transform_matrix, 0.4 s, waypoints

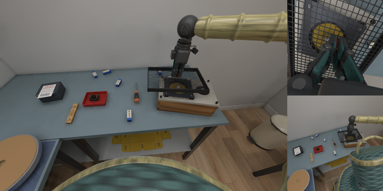R 671 -150 195, -1 0 -100, 100 2 -1, 6. Base. Head 3 46. Camera 131 4 569, 69 4 -72, 6 -100 0
matrix: -0.021 1.000 -0.009 0.671 1.000 0.021 -0.001 -0.150 0.000 -0.009 -1.000 0.195; gripper: 0.006
base: 0.000 0.000 0.000
head: 0.058 0.802

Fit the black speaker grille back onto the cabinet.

matrix: -0.021 1.000 -0.009 0.672 1.000 0.021 -0.002 -0.149 -0.002 -0.009 -1.000 0.196; gripper: 0.000
base: 0.000 0.000 -0.115
